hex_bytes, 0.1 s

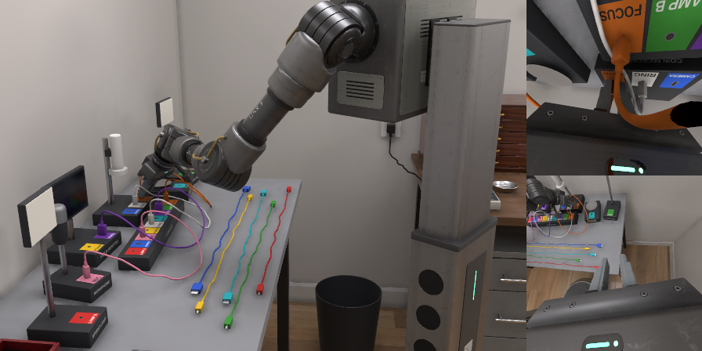R 141 280 1917, -70 71 -9, -13 0 99, 20. L -354 566 1614, -52 81 27, -46 0 -89, 12. Base. Camera 625, 0 31 95, 100 2 0

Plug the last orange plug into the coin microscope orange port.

800800800800800800D1F810800818800800800FFF800800800
